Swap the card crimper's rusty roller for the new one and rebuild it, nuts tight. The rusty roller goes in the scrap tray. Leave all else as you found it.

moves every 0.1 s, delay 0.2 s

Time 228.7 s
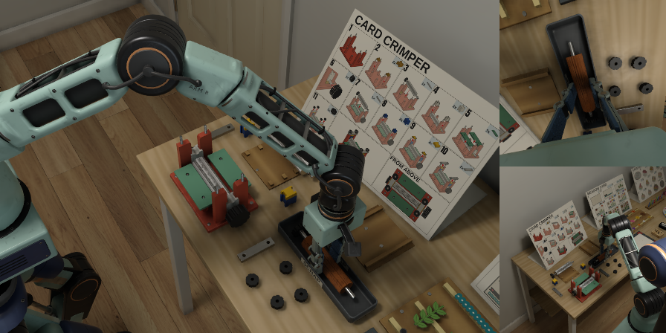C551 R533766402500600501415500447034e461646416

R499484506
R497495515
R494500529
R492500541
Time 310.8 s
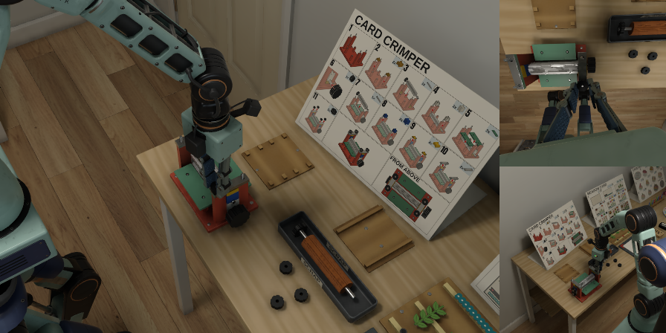C551 R479740428500600500564500423024e420606415

R502500500501550500500
R502500500501551500500
R502500500501551500500
R502500500501549499500
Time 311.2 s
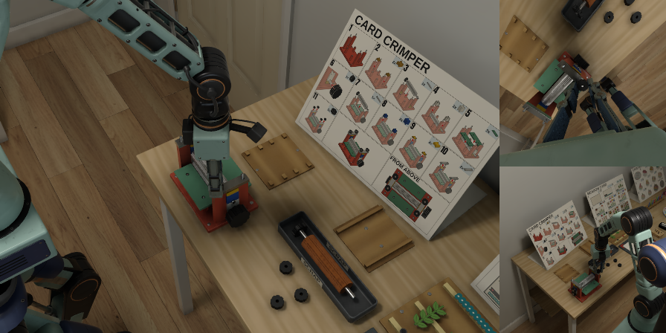C551 R479740429500600499492499400024e419606419

R502500499501539499500
R502500499501529499500
R501500499501525499500
R501500499501524499500
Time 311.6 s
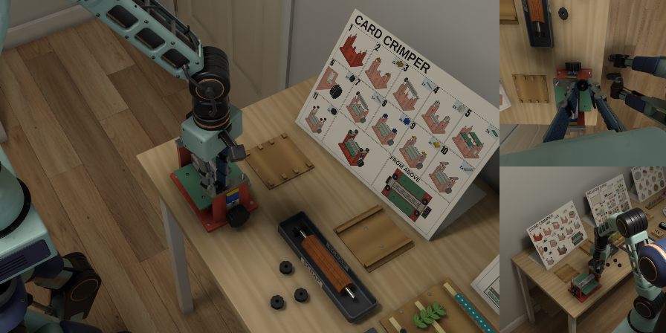C551 R479740429499600499429499429024e418607424

R501500499501525499500
R501500499501524499500
R501500499500524499500
R501500499500524499500
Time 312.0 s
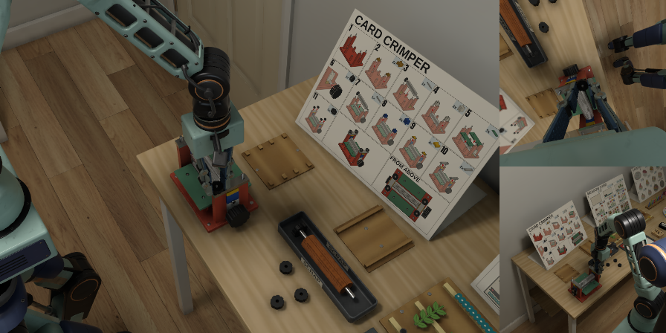C551 R479740429499600500408499461023e417607426

R501500499500525500500
R501500499500524500500
R500500499500518500500
R500500499500511500500
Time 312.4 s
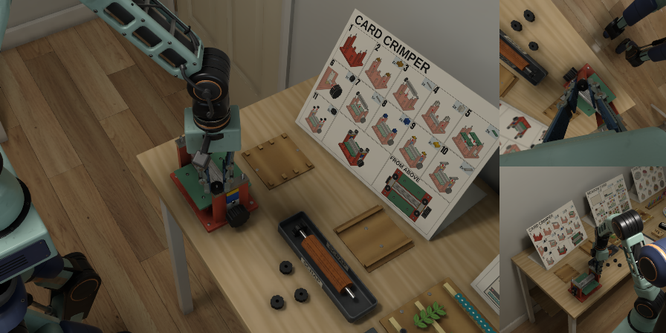C551 R479740429500600500400500497024e417608428

R500500499500509500500
R500500500500497500500
hold
hold
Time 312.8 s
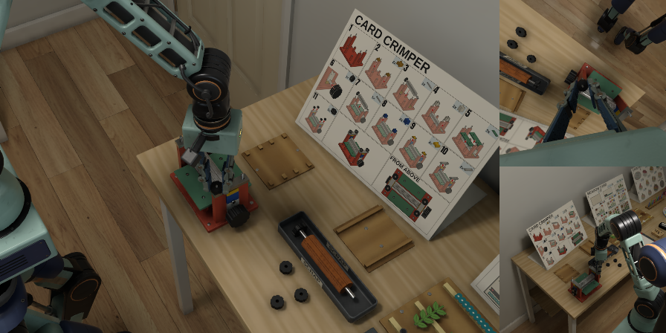C551 R479740429500600500402500517023e416608430

hold
hold
R500500500500499500514
hold
hold
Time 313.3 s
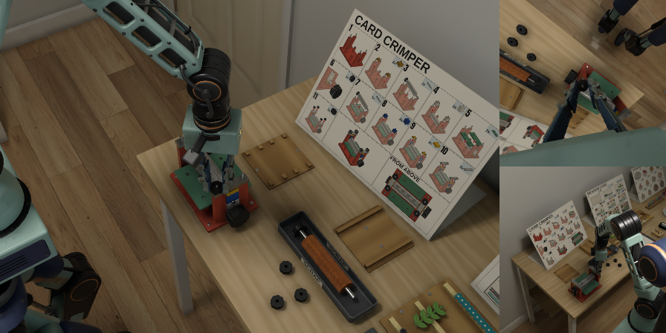C551 R479740429500600500401500513023e416608429

hold
hold
hold
R500492500
R500485500
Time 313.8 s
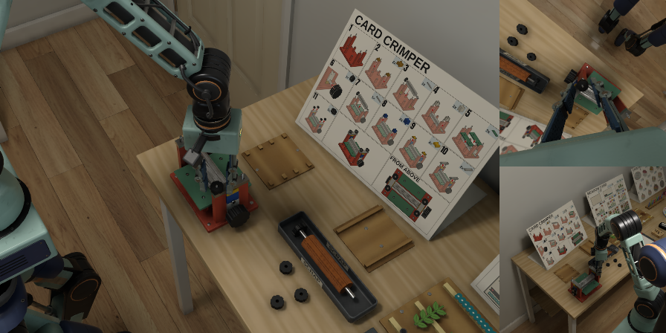C551 R479740429500600500401500512038e416608429

R500486500
R501492500500499500503
R503497498500492500500
R507499494500483500500
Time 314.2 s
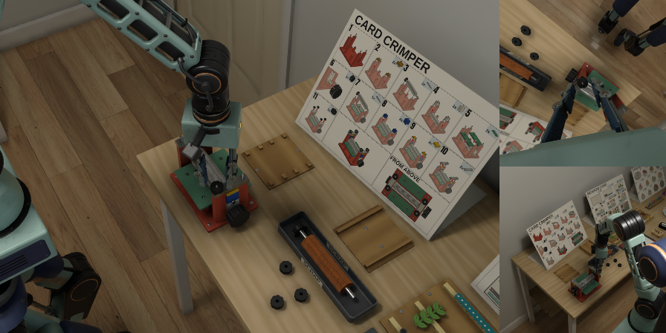C551 R479735429500600500401500512038e414606428

R513500488499469500500
R520500484499456500500
R527500479500448499500
R531500474500446499500
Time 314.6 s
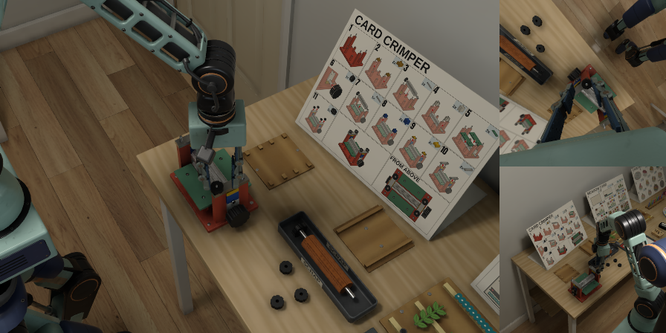C551 R483734426500600500401500485041e416606426

R533500472499446500500
R533503473499445500500
R532513473500445499500
R532524474500446499500
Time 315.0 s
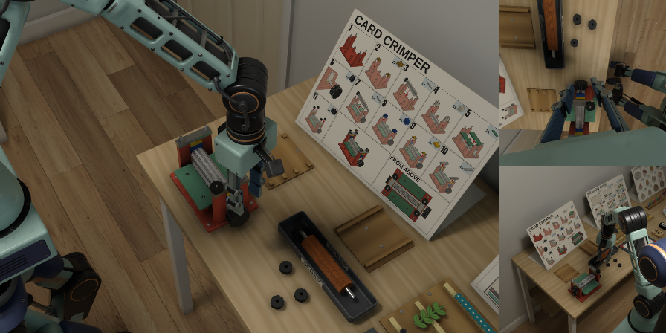C551 R496734415499600500443499418041e426610419

R528534478500448499500
R522539483499453499500
R513538489499467499500
R507534494500481499500
